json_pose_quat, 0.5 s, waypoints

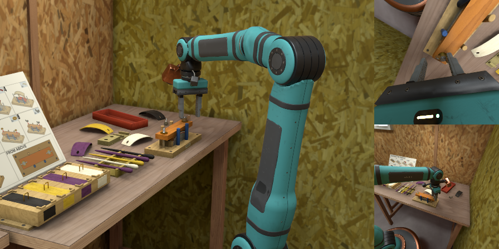R 330 -366 94, -1 0 -100, 87 50 0, 50. Camera 78 1524 590, 13 -95 -27, -99 -14 3
{"arm": {"position": [0.330, -0.366, 0.094], "rotation": [0.003, -0.501, -0.866, 0.001], "gripper": 0.050}}

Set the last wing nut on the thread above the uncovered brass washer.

{"arm": {"position": [0.335, -0.370, 0.093], "rotation": [0.003, -0.498, -0.867, 0.002]}}
